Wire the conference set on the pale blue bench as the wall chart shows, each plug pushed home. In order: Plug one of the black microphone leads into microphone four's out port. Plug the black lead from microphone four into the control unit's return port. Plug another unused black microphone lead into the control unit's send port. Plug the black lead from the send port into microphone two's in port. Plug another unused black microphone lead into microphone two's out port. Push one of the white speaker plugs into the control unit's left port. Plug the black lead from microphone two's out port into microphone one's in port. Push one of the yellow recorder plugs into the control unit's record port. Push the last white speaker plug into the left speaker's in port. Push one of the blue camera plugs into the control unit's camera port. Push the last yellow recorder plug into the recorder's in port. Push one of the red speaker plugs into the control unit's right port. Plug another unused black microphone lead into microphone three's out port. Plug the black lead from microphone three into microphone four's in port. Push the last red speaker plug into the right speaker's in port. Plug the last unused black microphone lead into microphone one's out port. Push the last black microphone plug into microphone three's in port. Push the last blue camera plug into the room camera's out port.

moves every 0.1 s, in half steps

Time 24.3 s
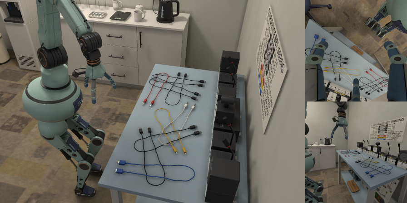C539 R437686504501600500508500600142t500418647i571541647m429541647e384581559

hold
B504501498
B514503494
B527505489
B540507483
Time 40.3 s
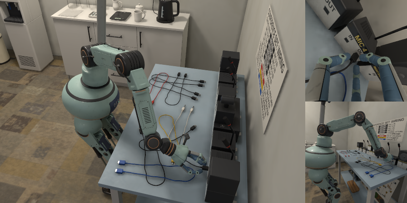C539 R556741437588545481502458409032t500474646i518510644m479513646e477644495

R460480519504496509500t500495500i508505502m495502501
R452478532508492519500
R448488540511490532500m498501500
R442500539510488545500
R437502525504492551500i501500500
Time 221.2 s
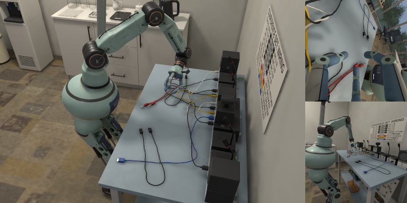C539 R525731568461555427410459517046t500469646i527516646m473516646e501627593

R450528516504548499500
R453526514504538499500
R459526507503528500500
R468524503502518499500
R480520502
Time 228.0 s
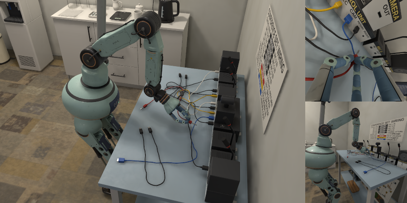C539 R550740510577552462485457411004t500486645i503501642m490508645e496620540

R553512464500462497500
R549512469500470497500
R544512476500478500500
R539512482500486500500
R529510489i486492489m520486486
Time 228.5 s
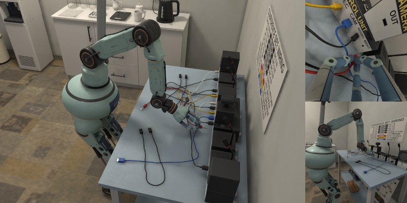C539 R562743504583551479504457410004t500486645i503501642m491508645e495625529

R520508493t500511495i491496495m514490492
R512502496
R506502498500498500500m514490491
Ri491495494m514489491
hold
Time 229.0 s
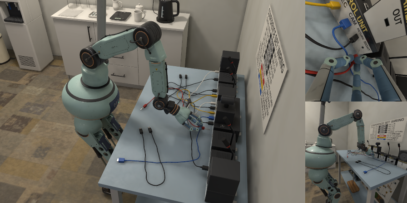C539 R564743503584551480504457410005t500485646i503501643m490508646e495627528

hold
R503500500501502492500
R506502498503504483500
R509502496505504479500
R509500496503504480500
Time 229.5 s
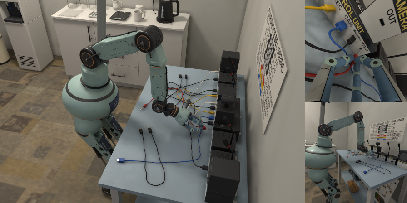C539 R566743502589542479497459409005t500485646i504501643m490508646e497631527

R506502498501502487500
hold
hold
hold
hold
R504500499
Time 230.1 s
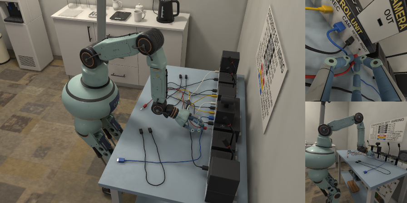C539 R567744502590538478495459409005t500485646i504501643m490508646e498634526

R509500499
R510500497
R512500496
R512500496
R510500497
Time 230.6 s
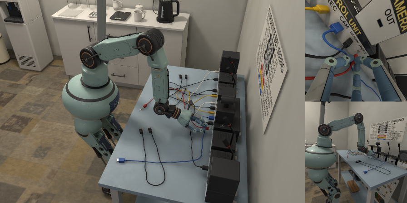C539 R570744502590538478495460409005t500485646i503501643m490508646e499634527

R510500497
R513500498t500512494
R515500497t500514493i489494492m517488488
R515500497t500517491i486492489m520486485
hold
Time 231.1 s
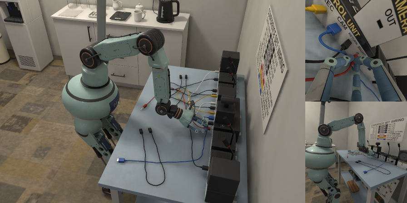C539 R572743501590538478495460409004t500486646i503501642m490508646e499635527

hold
Ri485492489m521486485
hold
Rt500517491
hold
R506502498
R510502497
R515502497
R519502496
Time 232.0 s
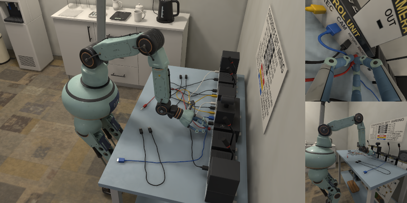C539 R572743501590538478495460409004t500486646i503501642m490507646e499635527

R521502495
R524502495
R527502493t500518490i485492489m522485484
R527506493m522485483
Rt500518490i489495492m517484485
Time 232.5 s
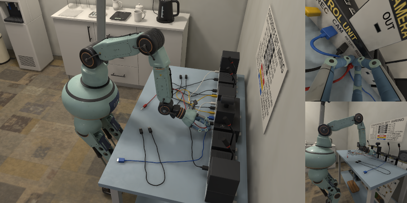C539 R576742500590538479495459409001t500488645i498498638m496509644e500635528

R508510497t500515492i491496494m515485487
Rt500496502i512508509m494497503
Rt500503499i504503504m502492498
Rt500509495i497499499m509488492
Rt500501500i504504503m499494499
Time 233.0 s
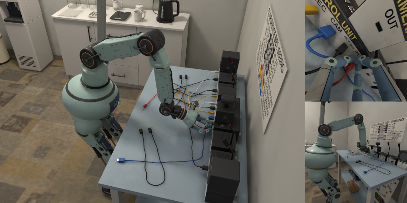C539 R577743500590538479495460409001t500487645i503499642m496509645e500636527

R500504500t500504498i499502500m504494497
Rt500502499i502503501m501495498
Rt500498500i507507503m495499500
Rt500494501i513510505m489502502
Rt500494501i512510504m488502502
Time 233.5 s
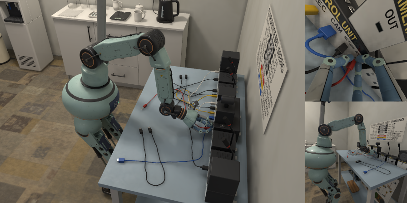C539 R577743500590538479495460409014t500483646i511506645m490511645e500636528

Rt500495501m488502502
Ri505503501m494499501
Rt500497501i505503502
R498500501i505503502m500498500
R482498506500498514500i506504503
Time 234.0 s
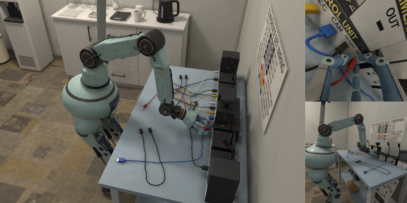C539 R576744500589539479496460409024t500479647i516509646m482510647e500636527

R459496512498496531500
R455496513496496532500i501501500
R468498511497498524500t500502500i497498499m502499500
R486500505500498514500t500505498i493496497m505497498
R496502501t500503499i497498499m502499500
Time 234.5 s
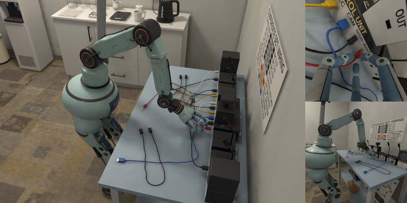C539 R568743502580557480507459409020t500481646i515509646m485508646e495625530

Rt500505498i494496497m506497497
Rt500501501i500500501m500500501
Rt500503501i498498501m503499501
Rt500503501i499499502
Rt500505500i497498500m503498500
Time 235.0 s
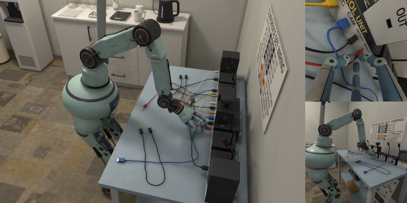C539 R567743502580557481507459409013t500486647i513507647m488507647e495625530

Rt500505500i495498500m504497500
Rt500505500i495497500m504497500
Rt500505500i496498500m504498500
Rt500505500i495497500m505498500
Rt500506500i495497500m505497500
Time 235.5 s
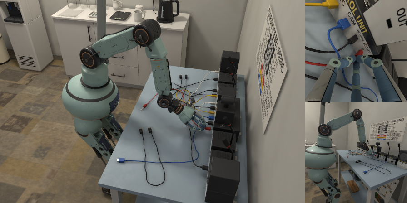C539 R567743502580557481507459409002t500491648i507504647m492505648e495625530

Rt500507499i495497500m506496499
Rt500502499i494497499m503498499
Rt500507496i494496496m507495496
Rt500511494i490494493m512493493
Rt500511495i491495494
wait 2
R504500499
R509500499
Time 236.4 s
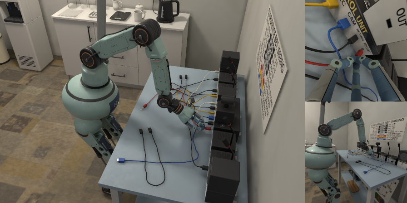C539 R567743502580557481507459409000t500492648i503502646m493505648e495625530

R514500495
R518500494
R521500495
R524500495
R525500494
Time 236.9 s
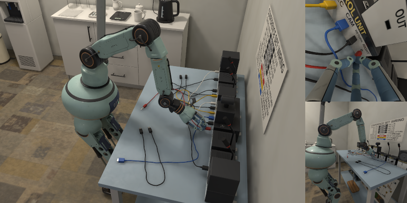C539 R569743502579558481508459409000t500491648i502502646m492504648e495625530

R524502493
R529502492
R529504492
R524504493
R524504493
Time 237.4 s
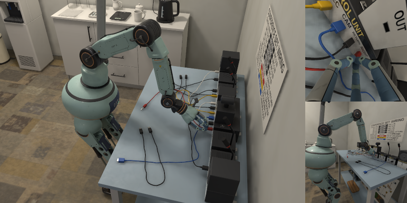C539 R572743501579558481508459409000t500491649i501501645m491504649e496626531

R527504493499502498500
R529504492i495497498
R524504493
R518504494
R515504497
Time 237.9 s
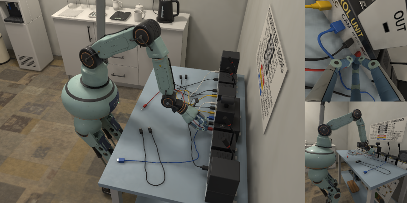C539 R572743501579558480507459409000t500491649i501501644m491504649e496626531

R510504497
R506504498
R506504498t500507496i499499499m509496495
R506504498t500504497i503501500m505498496
R503500498t500489498i516509502m492506498
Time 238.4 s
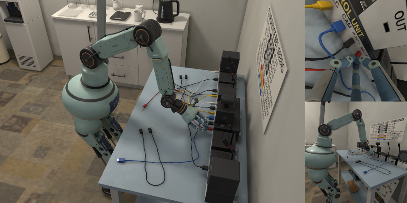C539 R572743502580557480507459409000t500491648i502502645m491505649e496626531

R502496499t500482498i522512502m486509498
R497492500t500484499i525514502m487508499
R493490500t500491500i513507501m491505500
R493490500t500498500i504502500
R496490501i499499500
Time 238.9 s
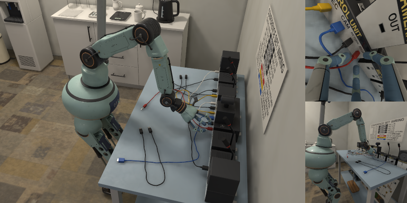C539 R571741502580557480507459409038t500474647i524514646m478513647e495624531

R498492501i498499500
hold
hold
hold
hold
R497482495497498502500t500495500i504502500m496502500
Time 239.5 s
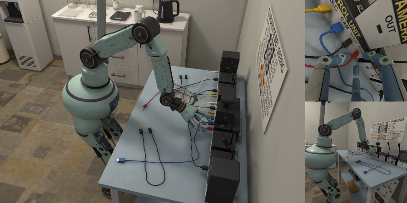C539 R570740502580557480507459409036t500474646i523513646m477513647e494623531

R493462487493498505500
R487452468485498513500
R483454446475494523500i502501500m498501500
R479458426466490532500
R474468415462488540500
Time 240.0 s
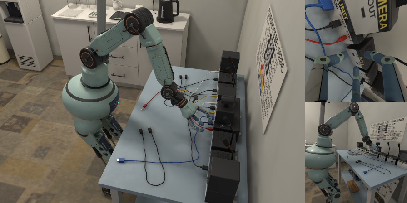C539 R565728488569567471522443421046t500469646i527515647m473515647e486613532

R469474416465486544500
R468482424471484545500
R470490441479484540500
R473498463489486530500
R480500475492490520500
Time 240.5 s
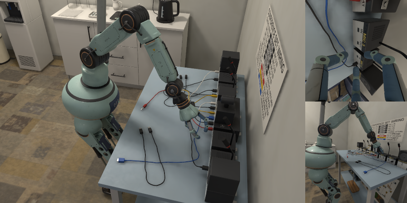C539 R557725472548580464552441439046t500469646i527515647m473516647e482609530

R488498484495496511500
hold
hold
hold
R491502491497498507500
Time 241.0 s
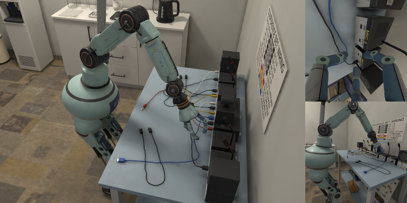C539 R556725471546581463555442440046t500469646i527515647m473516647e481609530

R482504481496496515500
R471506474495492523500
R461506466495488531500
R450508462496482540500
R441510466501476543500
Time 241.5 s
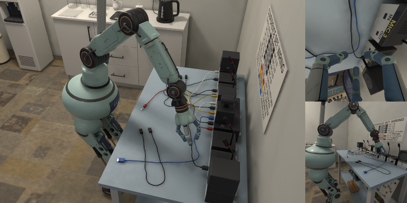C539 R544728462526590465576459451046t500469646i527515647m473516647e481611527

R440512474507472544500
R441512483513472542500
R442512495519470540500
R445512502524468537500
R450512509529466531500
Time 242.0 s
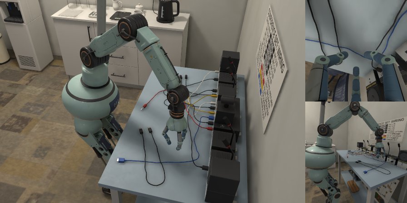C539 R528731461499599484596497473046t500469646i527515647m473516647e480615521

R452514515533466526500
R456514521535468522500
R460512524537468518500
R464510526540468511500
R468510528542468507500
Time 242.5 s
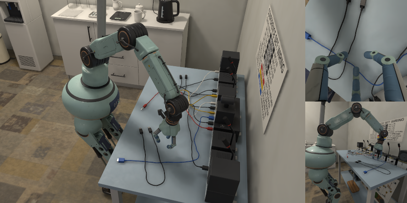C539 R516734468484597516599515507046t500469646i527515647m473516647e480622513

R471508528542468504500
R473506531544468500500
R475506530544472496500
R476506532544474493500
R478504531545474490500
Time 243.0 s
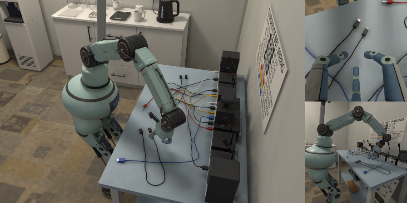C539 R509735478478585548592502539046t500469646i527515647m473516647e480631505

R479504530545474487500
R481504528546476485500
R483504527544480483500
R485506523539484482500
R488508521531488485500
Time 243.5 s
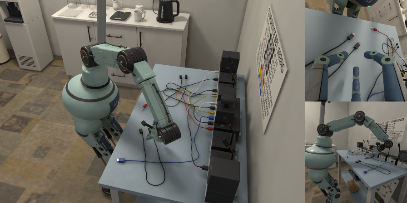C539 R504736486477565572580470552046t500469646i527515647m473515647e480642498

R490512520523492488500
R492514516517494490500
R494516512511496495500
R496514508505498497500
R499510506
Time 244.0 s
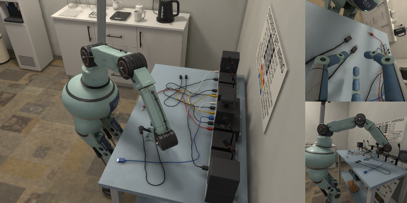C539 R503740489478558579576459551046t500469646i527515647m473515647e480648496

R500504503
R498502501
hold
R500500500
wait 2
R497500510t500502499i497499499m503498499
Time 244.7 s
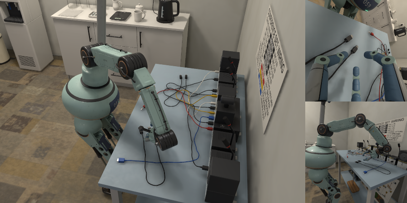C539 R503740490478558579576459551046t500469646i527515647m473515647e480648496

R495500521t500506498i492495497m508495497
R494502529500498500500t500504500i496498500m504498500
R492504537m503498501
R489514550503496500500t500502502i499499502m501499502
R487524554503494500500t500503501i497498501m503498501
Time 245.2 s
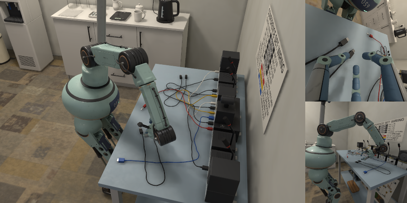C539 R500742499477557579575459552036t500474646i522513646m478512647e481643499

R491532536t500504500i496498500m504498500
R498532514500498500500m504498499
R500528503t500507497i491495496m510495496
R500522500t500503499i496498498m504498498
R500516500t500507497i491495496m509495496
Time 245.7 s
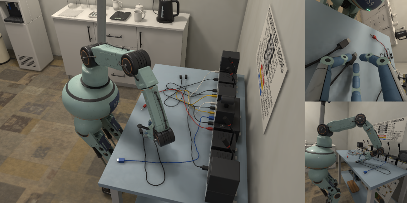C539 R499749504475557579574459553019t500481645i515509644m486508645e483646500

R500512500t500499501i501500501m499500501
R500512500t500498502i504502503m494503503
R500514500t500496502i506503503m491503503
R500510500
Rt500502502i496498501m502498501
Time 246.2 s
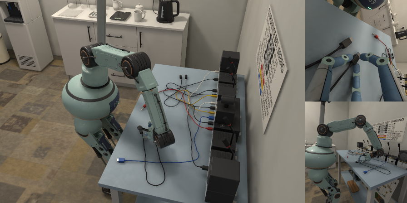C539 R499752504475556579574459553022t500482645i517510646m484510646e484649499

R502508499t500502502i496498500
Ri495497500
Rt500499500i496498498m502496498
Rt500504497i490494494m509491494
Rt500510494i485491490m515487489
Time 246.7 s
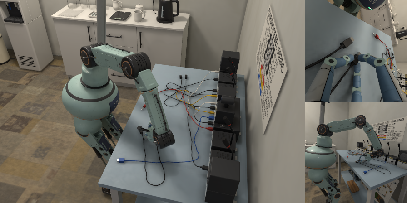C539 R499752503475557579574459553013t500486645i510506645m487511646e484649499

Rt500511494i486492490m516487489
Rt500511495i490494494m516486489
hold
Ri490495494
Rm515486490
R503502500
R504486499499502498500t500510496i492496495m513487491
R506468498499508498500t500509496i493497496m512487491
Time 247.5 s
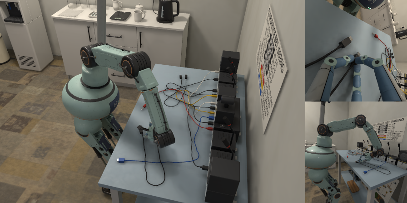C539 R500750503476557579574459552007t500486645i504503641m488510646e484648499

R513454491500520500500t500507497i498500500m509489494
R524450483501532502500t500504498i503502502m505491496
R535458473503544500500t500503498i504503502m504492496
R542466470502552499500t500505497i502501501m506491495
R544476469502556499500t500511495i493496496m511488492
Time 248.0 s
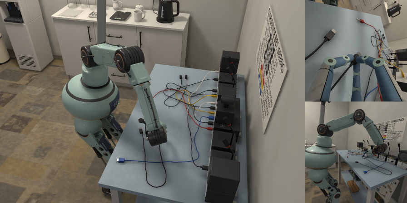C539 R509739497507556582588458521010t500484646i507504643m488509645e477640497

R545484470503556500500t500516492i486492491m516485488
R543492471502554499500t500517491i487492490m517485487
R540496474502554499500i490494492
R540498476502556499500i492494494m518485487
R541500475502556499500
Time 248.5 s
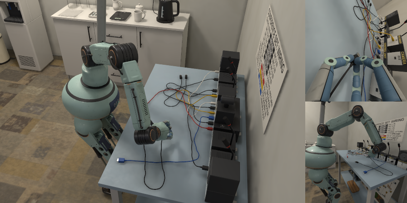C539 R522737489547554569587458474006t500485645i503502641m488508645e471635495

R541502475500556497500
R540502476500556497500
R541502478500556500500
R541504478500554500500
R544504479500556497500
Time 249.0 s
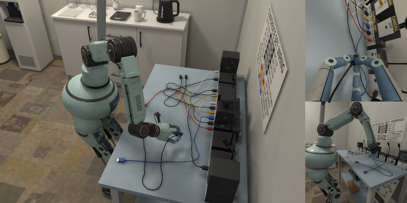C539 R534737482576553538562458434006t500485645i503502641m488508645e470629498

R545506480500556497500i493495495m518484487
R548508478499554498500
R549508479499552498500
R550510481499548498500
R550512481497544500500
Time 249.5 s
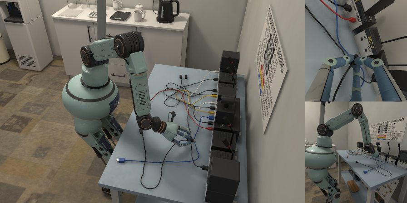C539 R548739474586551499524457413006t500485645i503502641m488508645e477627505

R549512482498540501500
R544512486500532500500i494494495m517483486
R537512490499522498500
R534512493499514498500
R527508493
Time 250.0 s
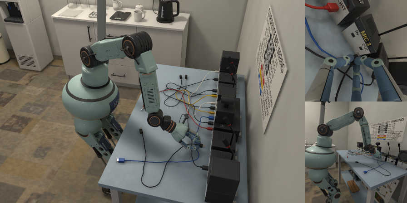C539 R558742470584551480504457410006t500485645i503502641m488508645e485630511

R519504496498502501500t499515492i497496498m514484489
R510504497t499513494i501499501m511486492
Rm511486491
R502502499t499513493m512486491
Rt499513493
